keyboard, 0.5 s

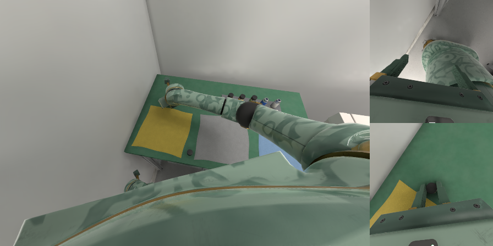R -103 563 444, -31 82 48, 83 0 55, 26. L -204 792 -2, -1 100 0, 97 1 24, 110. Base. Camera 1352, 0 88 48, 100 0 0

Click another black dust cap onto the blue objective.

R> r25 x26
